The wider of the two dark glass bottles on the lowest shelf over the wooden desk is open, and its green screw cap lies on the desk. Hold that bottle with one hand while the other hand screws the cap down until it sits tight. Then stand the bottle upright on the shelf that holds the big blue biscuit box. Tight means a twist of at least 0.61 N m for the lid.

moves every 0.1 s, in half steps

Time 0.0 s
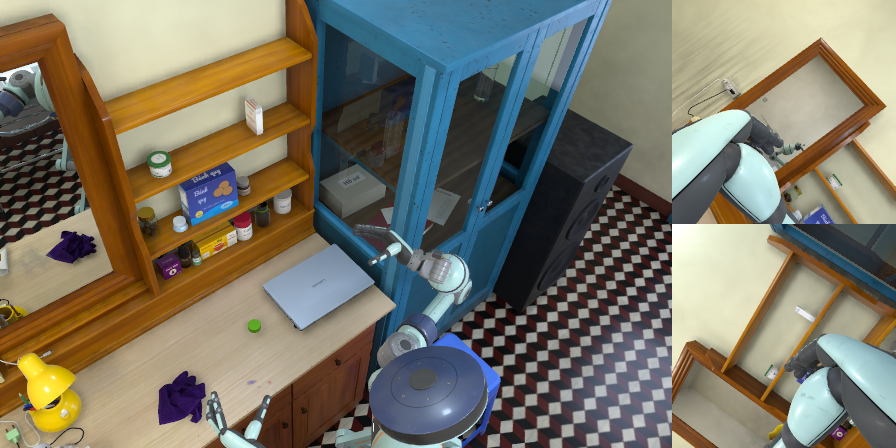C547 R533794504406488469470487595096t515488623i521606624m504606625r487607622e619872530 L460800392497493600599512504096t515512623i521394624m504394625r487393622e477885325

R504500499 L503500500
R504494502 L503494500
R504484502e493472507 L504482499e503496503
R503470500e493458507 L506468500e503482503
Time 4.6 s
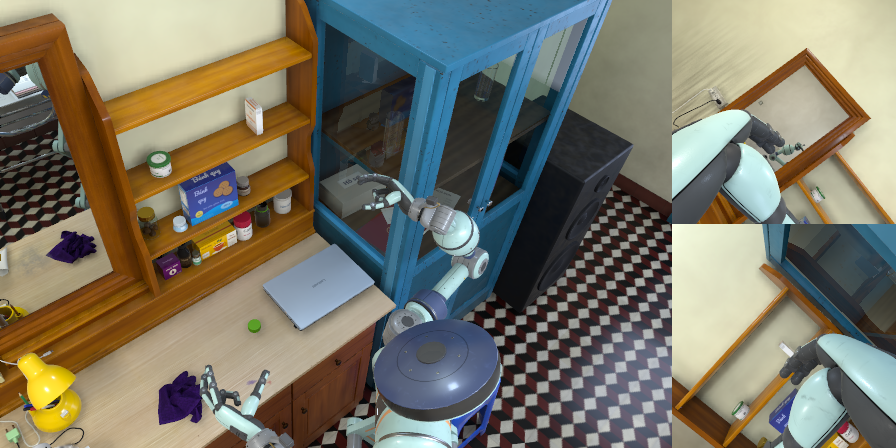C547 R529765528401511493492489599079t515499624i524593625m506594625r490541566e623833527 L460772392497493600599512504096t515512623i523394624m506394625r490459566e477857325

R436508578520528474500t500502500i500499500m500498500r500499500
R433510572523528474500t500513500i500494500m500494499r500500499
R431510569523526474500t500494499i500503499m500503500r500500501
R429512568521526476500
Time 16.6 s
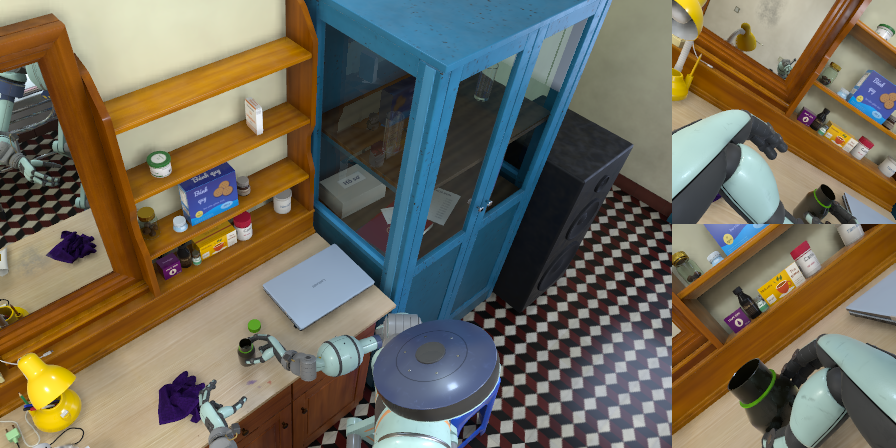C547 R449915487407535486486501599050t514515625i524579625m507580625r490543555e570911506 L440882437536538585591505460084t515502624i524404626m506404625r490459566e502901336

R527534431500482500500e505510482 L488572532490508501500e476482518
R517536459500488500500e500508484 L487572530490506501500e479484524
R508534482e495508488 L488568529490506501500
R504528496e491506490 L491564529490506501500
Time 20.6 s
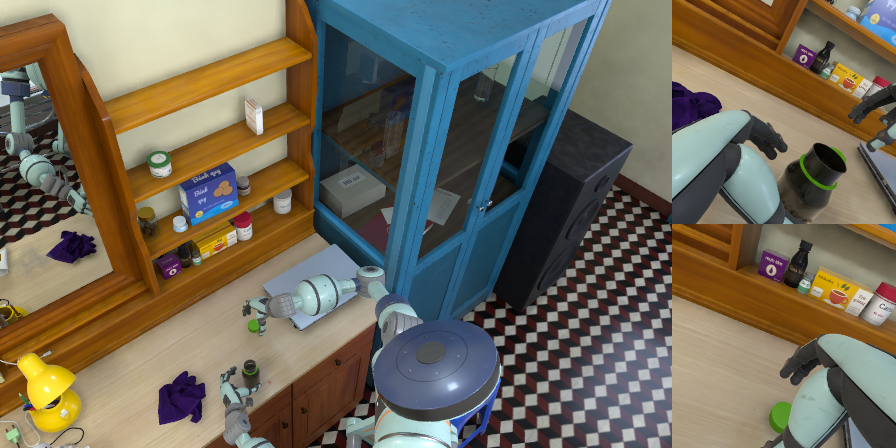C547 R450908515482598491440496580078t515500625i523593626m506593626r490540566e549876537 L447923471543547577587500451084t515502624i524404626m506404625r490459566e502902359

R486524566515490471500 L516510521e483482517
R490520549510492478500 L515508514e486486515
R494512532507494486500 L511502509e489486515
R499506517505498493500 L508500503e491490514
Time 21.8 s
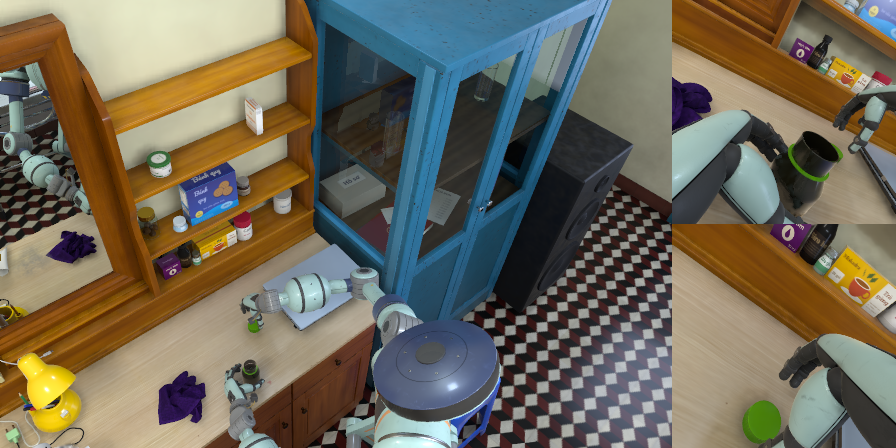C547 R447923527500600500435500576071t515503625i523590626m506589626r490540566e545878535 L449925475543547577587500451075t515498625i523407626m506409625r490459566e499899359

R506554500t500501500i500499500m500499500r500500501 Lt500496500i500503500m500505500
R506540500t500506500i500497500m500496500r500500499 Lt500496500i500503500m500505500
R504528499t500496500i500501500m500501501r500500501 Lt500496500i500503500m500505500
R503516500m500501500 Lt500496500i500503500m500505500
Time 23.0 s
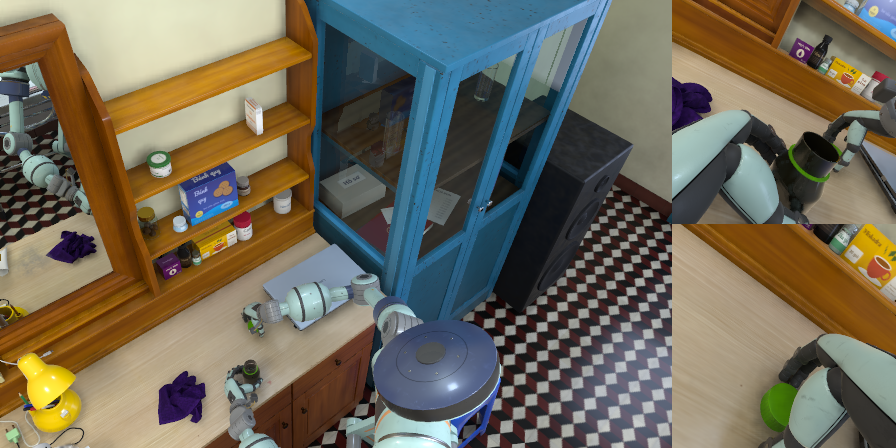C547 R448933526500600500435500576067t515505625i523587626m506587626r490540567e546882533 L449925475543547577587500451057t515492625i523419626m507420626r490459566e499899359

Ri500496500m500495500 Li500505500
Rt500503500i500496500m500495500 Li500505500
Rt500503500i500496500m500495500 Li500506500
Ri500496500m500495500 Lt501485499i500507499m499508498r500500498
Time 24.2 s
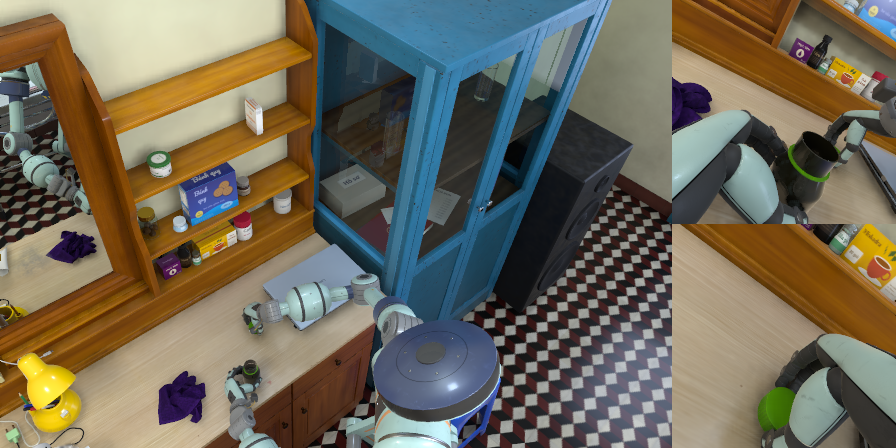C547 R447933526500600500435500576043t515515625i524574626m506571626r490540567e546882533 L449925475543547577587500451049t515488625i524424626m506424625r490459560e499899359

Ri500493500
Ri500493500 Lr500499498
Ri500493499
Rt500502500i500497499m500499499
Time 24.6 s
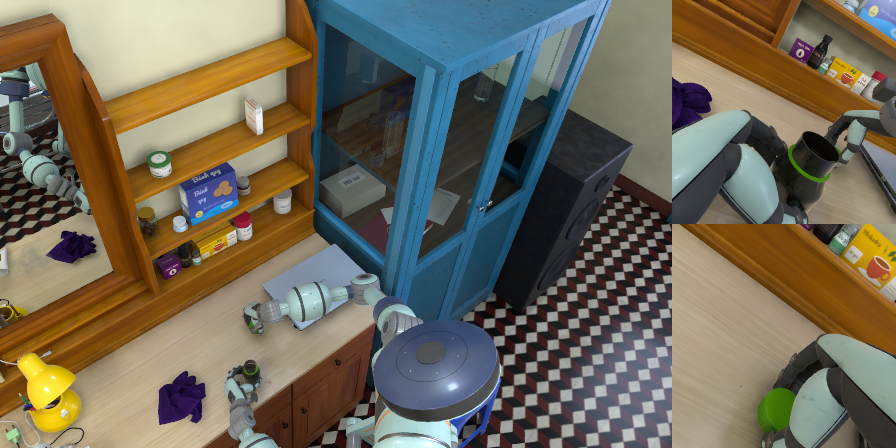C547 R447933527500600500435500576042t515513624i524569626m506571626r490540567e546882533 L449925475543547577587500451049t515488625i524424626m506424625r490459557e499899359

Rt501512499i499494498m500495498r500500498 Lr499499499
Rt501521497i499491497m500491497r500500497
Rt502526496i498487497m500489497
Rr500500497
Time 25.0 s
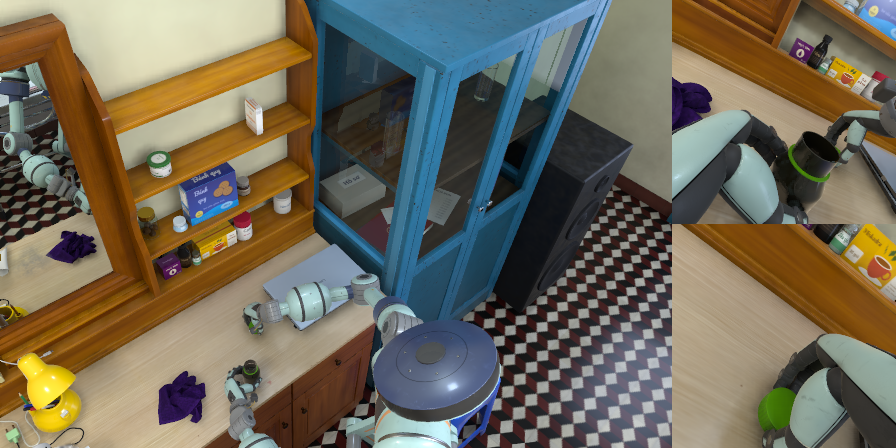C547 R448933526500600500435500576038t515516624i524568625m506570625r490540564e546882533 L449925475543547577587500451049t515488625i524424626m506424625r489458556e499899359

Rt502524495i498487497m499489497r500500497
hold
Rr500500497
hold
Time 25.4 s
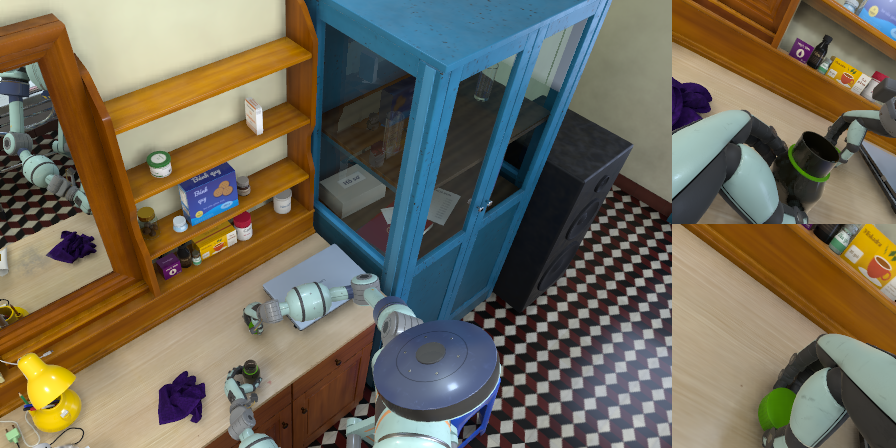C547 R448933526500600500435500576038t515516624i524568626m506570625r490540561e546882533 L449925475543547577587500451049t515488625i524424626m506424625r489458556e499899359

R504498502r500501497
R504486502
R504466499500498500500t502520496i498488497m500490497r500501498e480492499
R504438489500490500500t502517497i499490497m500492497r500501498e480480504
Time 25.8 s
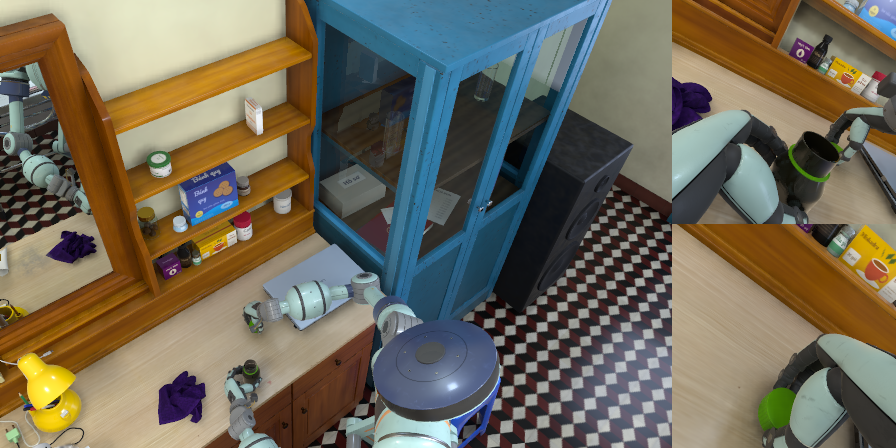C547 R448930526500600500434500575038t515516624i524568626m505570625r490541558e546880534 L449925475543547577587500451049t515488625i524424626m506424625r489458556e499899359

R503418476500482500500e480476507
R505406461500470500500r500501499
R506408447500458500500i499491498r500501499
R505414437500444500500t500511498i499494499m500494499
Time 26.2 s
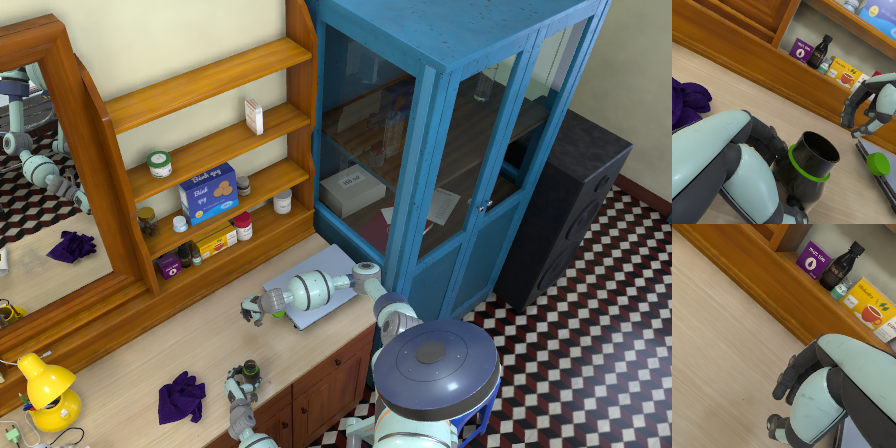C547 R448912518500600500419500559014t517531622i523559623m505563623r490542556e546872538 L449925475543547577587500451049t515488625i524424626m506424625r489458556e499899359

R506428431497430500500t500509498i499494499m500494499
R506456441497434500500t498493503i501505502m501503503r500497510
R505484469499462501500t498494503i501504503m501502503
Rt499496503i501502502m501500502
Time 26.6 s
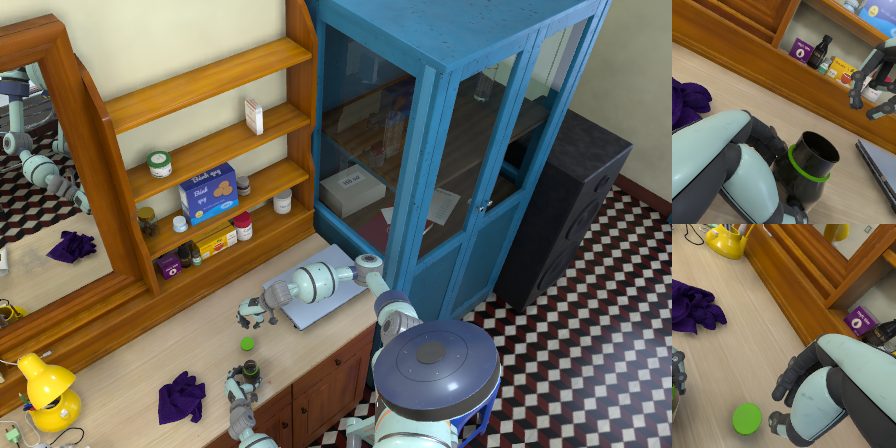C547 R449902506500600500402500521015t515531623i523560625m506562625r490540563e547867541 L449925475543547577587500451049t515488625i524424626m506424625r489458556e499899359

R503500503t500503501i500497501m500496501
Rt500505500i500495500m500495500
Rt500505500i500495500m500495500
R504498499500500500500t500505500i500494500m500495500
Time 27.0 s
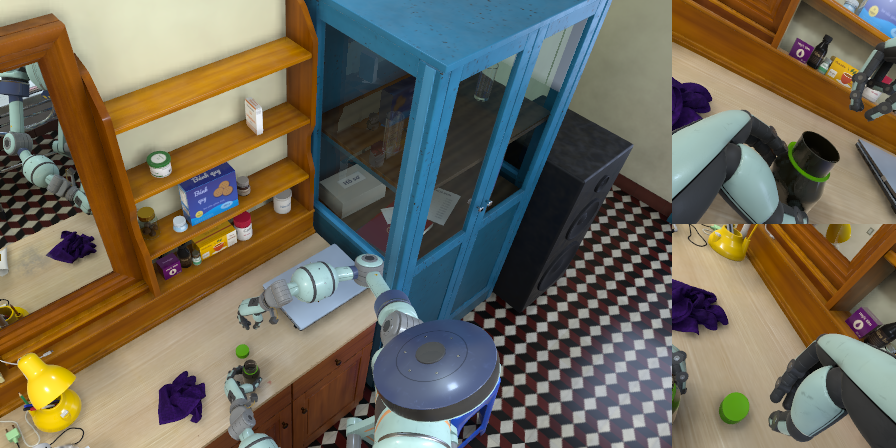C547 R449902507500600500402500521006t515535624i524556626m506557625r490540566e548866541 L449925475543547577587500451049t515488625i524424626m506424625r489458556e499899359

Rt500504500i500494500m500495500
Ri500497500m500498500
R501502499500498500500t500496500i500507499m500506500
R500506497500494500500t500492500i500513500m500511500
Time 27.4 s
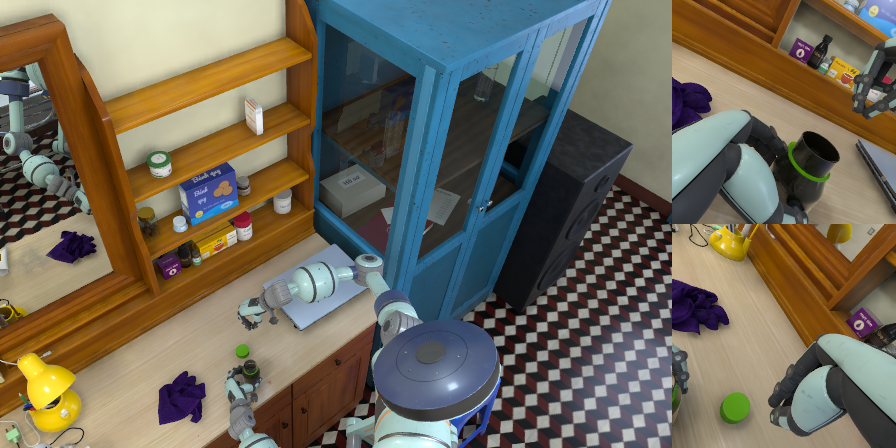C547 R449902506500600500402500520000t515538624i524552626m506554625r490540566e547867541 L449925475543547577587500451049t515488625i524424626m506424625r489458556e499899359

R497514497500490500500t500489500i500516500m500513500
R495522494500484500500t500488500i500513500m500512500
R492526491500480500500t500488500i500511500m500511500
R491526492499478501500t500488500i500511500m500511500
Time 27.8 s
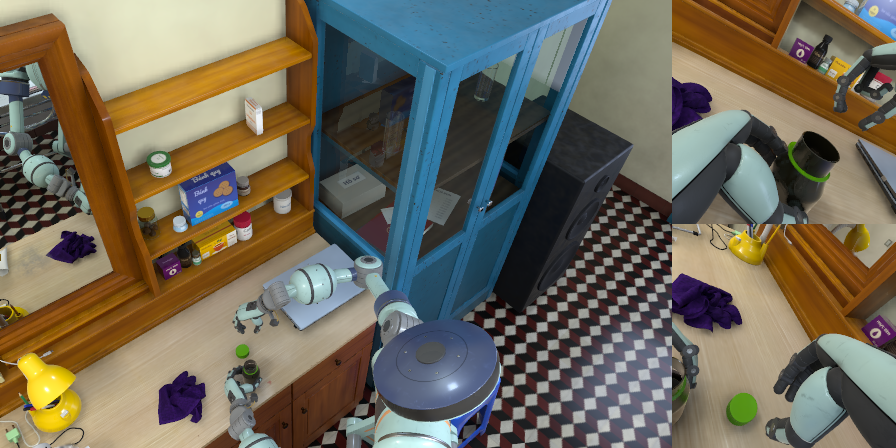C547 R447906505500600500400500509031t515524624i524570625m506570625r490540566e547868540 L449925475543547577587500451049t515488625i524424626m506424625r489458556e499899359

R491526492499478501500t500489500i500511500m500511500
R491526492500480500500t500489500i500511500m500511500
R492526491500480500500t500489500i500511500m500511500
R492526491501478501500t500491500m500508500
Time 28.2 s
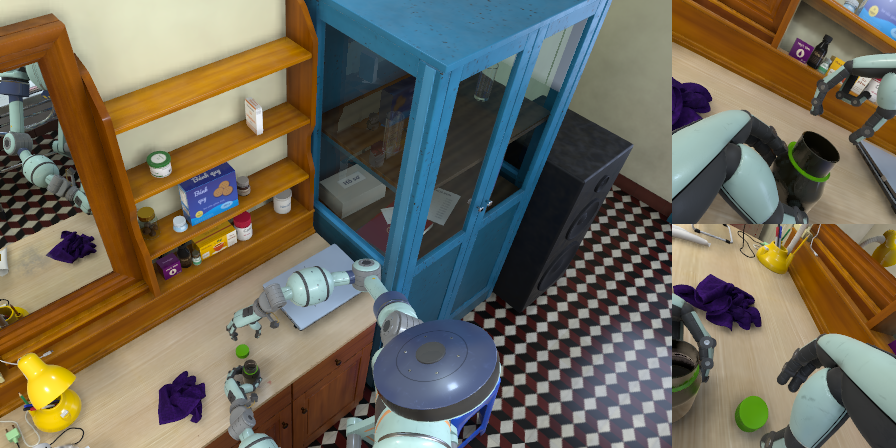C547 R444913503500600500400500492058t515510624i524584626m507584625r490540566e546870539 L449925475543547577587500451049t515488625i524424626m506424625r489458556e499899359

R492526491501480501500t500495500
R492526491500482500500
R493528493499484501500
R495526494499486501500
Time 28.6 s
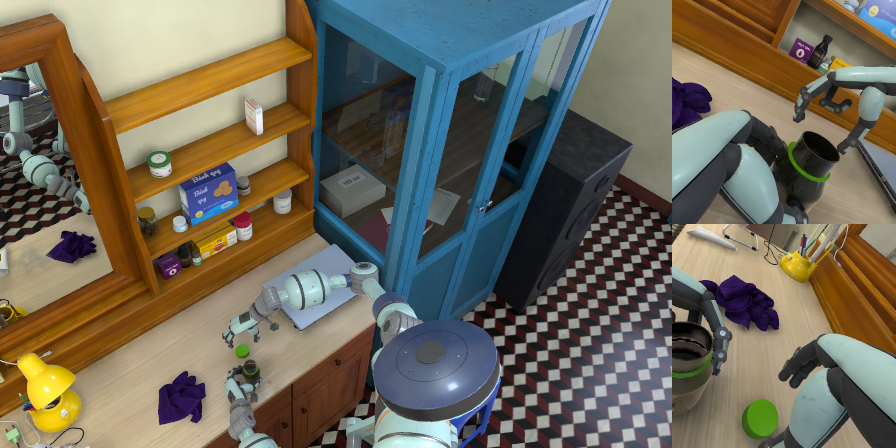C547 R442919501500600500402500478067t515505624i524588626m507588625r490540566e544873537 L449925475543547577587500451049t515488625i524424626m506424625r489458556e499899359

R499528496500490500500
R499526499500494500500
R501528499
R503526500
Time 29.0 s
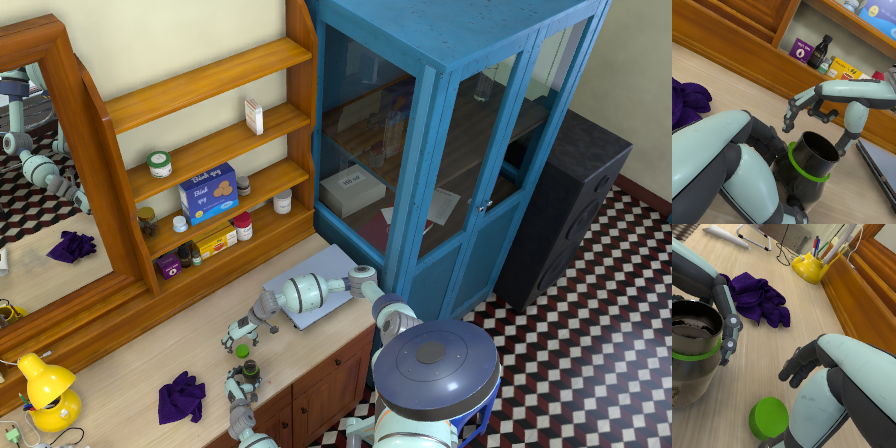C547 R441925500500600500404500473067t515505624i524588626m507588625r490540566e544876536 L449925475543547577587500451049t515488625i524424626m506424625r489458556e499899359

R503526500
R503524500
R503524500
R504522502
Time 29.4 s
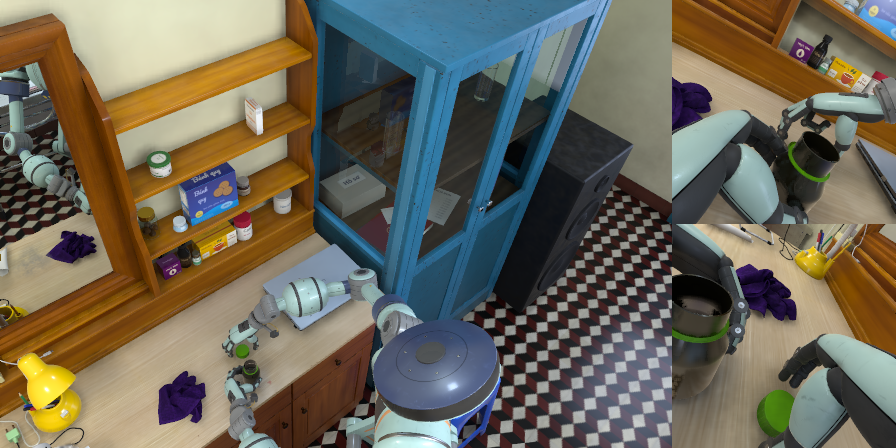C547 R441931500500600500404500473067t515505624i524588626m507588625r490540566e544878535 L449925475543547577587500451049t515488625i524424626m506424625r489458556e499899359

R503518500
R503512500
hold
Lt502456487r500499499
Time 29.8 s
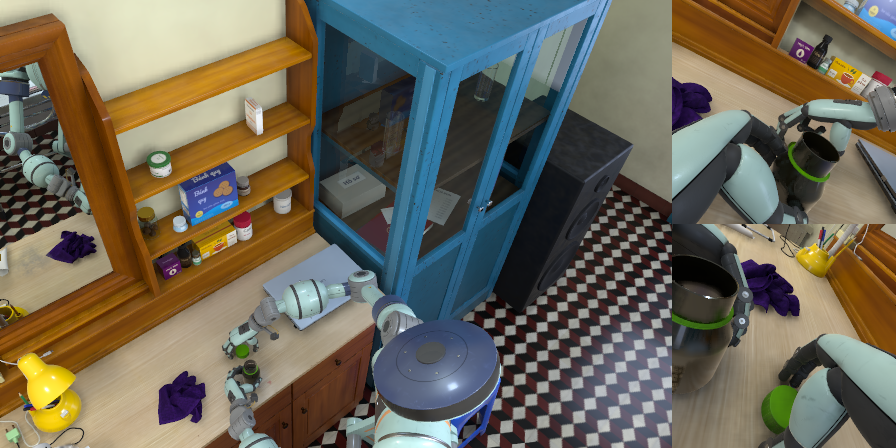C547 R441933500500600500404500473067t515505624i524588626m507588625r490540566e544879534 L449925475543547577587500451049t515488625i524424626m506424625r489458556e499899359

Lm500520494
hold
Rt500501500i500501500
Rt500505500i500497500m500496500 Li496525493
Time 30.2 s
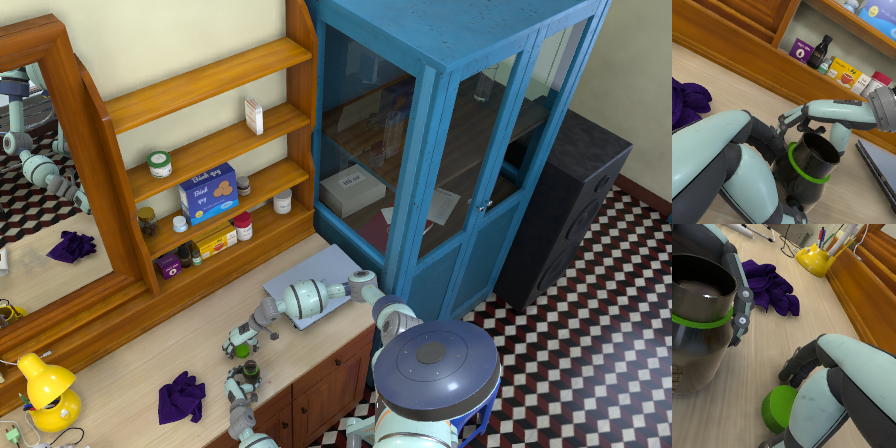C547 R441933500499600500404499473067t515506624i524588626m507588625r490540566e544879534 L449925475543547577587500452049t514488625i525424626m508423625r489457555e499899359

Rt500506500i500496500m500495500
hold
Rt500504500i500496500m500495500
R506502500t500504500i500496500m500495500 Lt504456486
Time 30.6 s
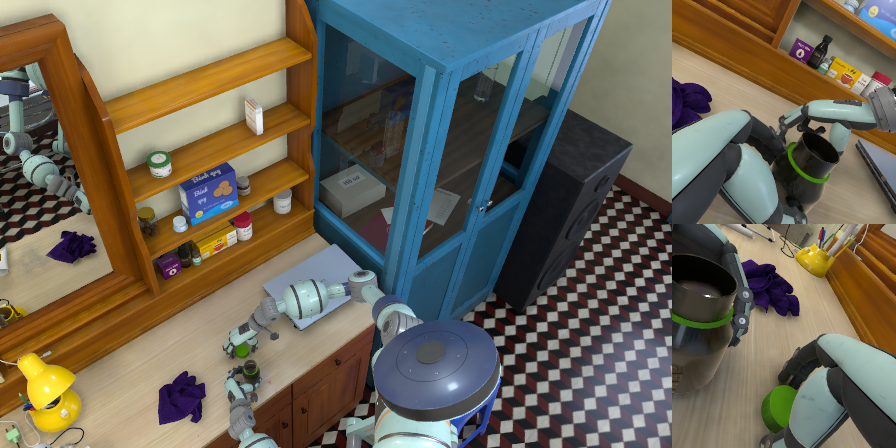C547 R441933500499600500404499473058t515511624i524585626m506583625r490540566e544879534 L449925475543547577587500451050t514488625i523424626m507423625r489457555e499899359

Rt500504500i500495500m500495500
Rt500504500i500495500m500495500
Rt500504500i500495500m500495500
Rt500504500i500495500m500495500
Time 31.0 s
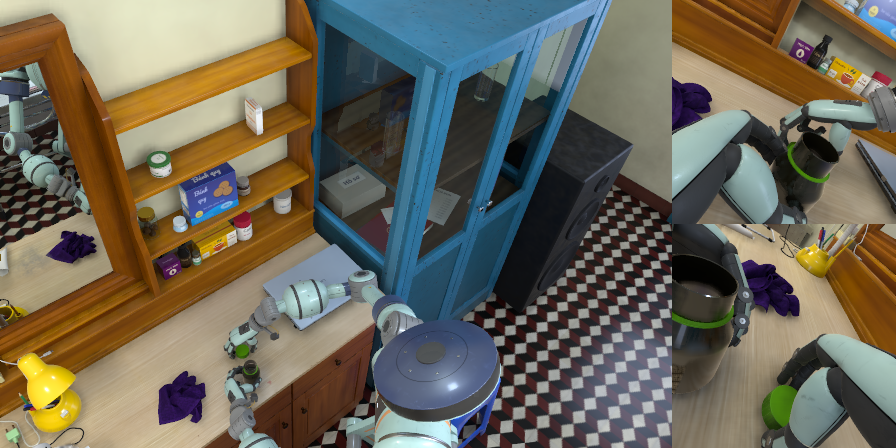C547 R441933500499600500404499473049t515515624i524582626m506577625r490540566e544879534 L449925475543547577587500451050t514488624i523424626m507423625r489457555e499899359

Rt500504500i500495500m500495500
Rt500504500i500495500m500496500
Rt500499500i500495500m500501500
Ri500495500m500501500
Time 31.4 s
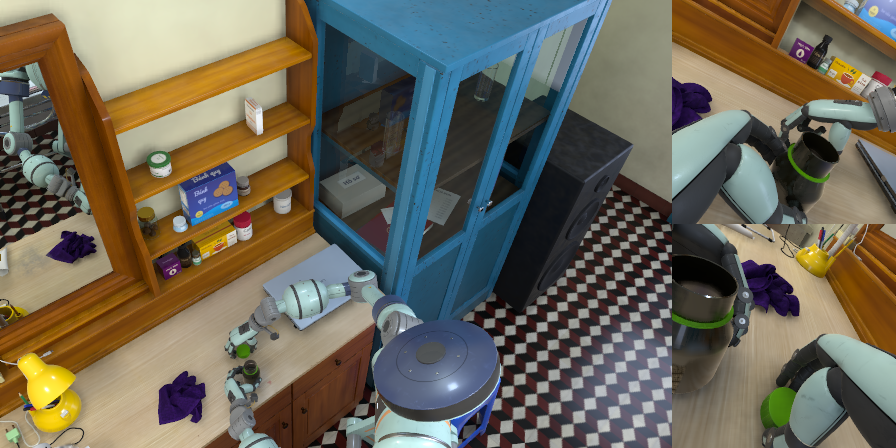C547 R441933500500600500404499473044t515517625i524578626m506574625r490540566e544879534 L449925475543547577587500451050t514488624i523424626m507423625r489457555e499899359

Ri500494500 Lt505456487
hold
Ri500494500
Ri500494500
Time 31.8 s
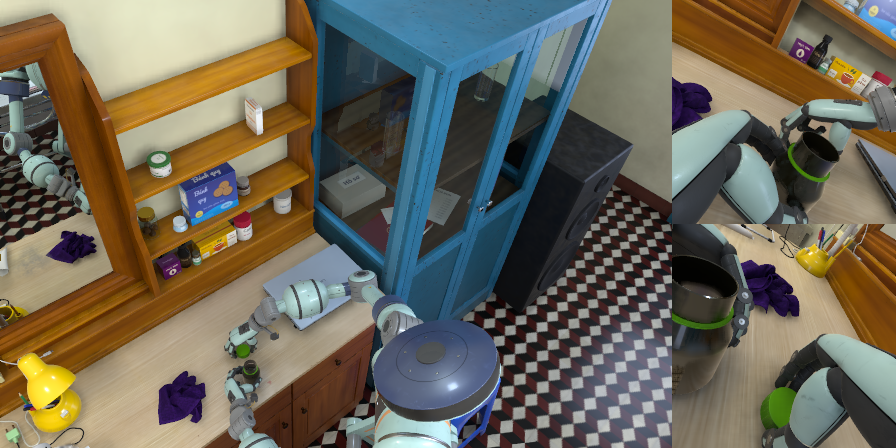C547 R441933500499600500404499473044t515516625i524574626m506575625r490540566e544879534 L449925475543547577587500451050t515488625i523424626m507424625r489457555e499899359

Ri500493500
Ri499493500
Ri499492499
Ri499492499
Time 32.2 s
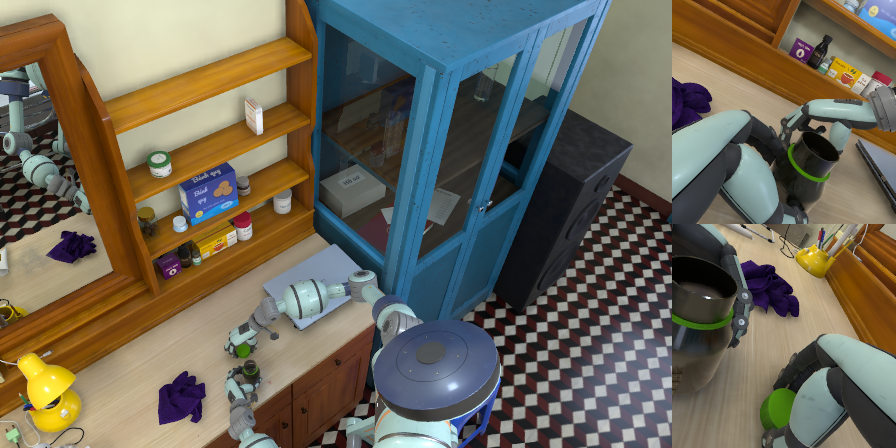C547 R441933500499600500404499473042t515515625i524569626m506575625r490540566e544879534 L449925475543547577587500451050t515488625i523424626m507424625r489457555e499899359

Rt500508499i499495498m500497499
Rt501518497i499493498m500493498r500501498
Rt502526495i499489497m499490497r500500497
Ri499488497r500500497
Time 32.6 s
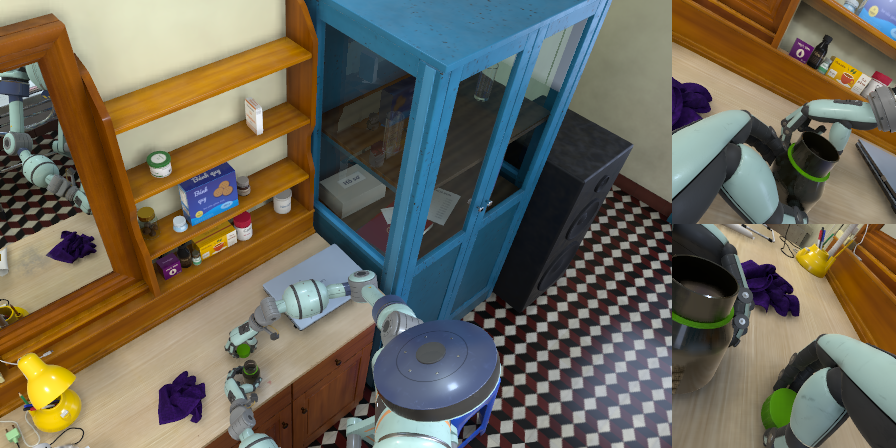C547 R441933500499600500404499473037t514518624i524568625m506572624r490540564e544879534 L449925475543547577587500451050t515488625i523424626m507424625r489457555e499899359

Rt503524495i498486497m500490498r500500497
Rm500489497r500500497
hold
Rt502522495m500490497r500501497
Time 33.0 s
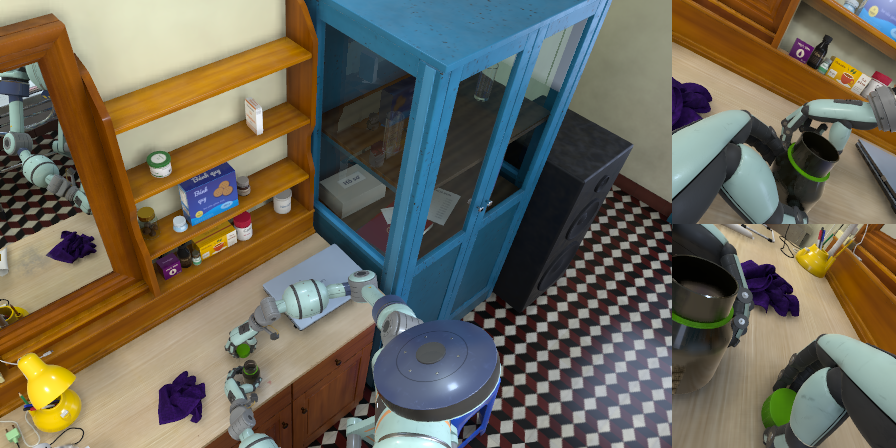C547 R441933500499600500404499473036t515518624i524568626m506572625r490540560e544879534 L449925475543547577587500451050t515488625i523424626m507424625r489457555e499899359

Rt501511499i499494499m500495499r500500499
Rt499500500i501500500m501500500r500500501
Rt500499500i500501500m500501500
hold
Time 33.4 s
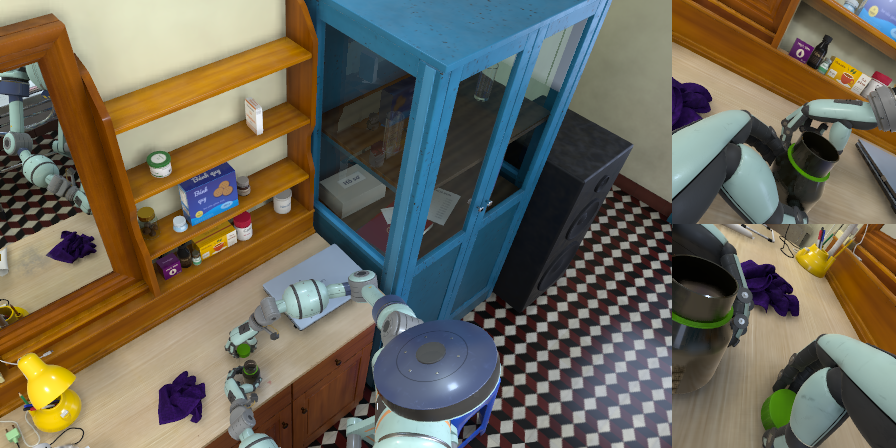C547 R441933500499600500404499473040t514516625i525568626m506573625r490540560e544879534 L449925475543547577587500451050t515488625i523424626m507424625r489457555e499899359

Ri500502500m500501500r500500501 L504496499
Rt501500500i500503500m500502500
Rt500496500i500508500m500505500r500500501
Rt500495500i499513500m500506500r500500503
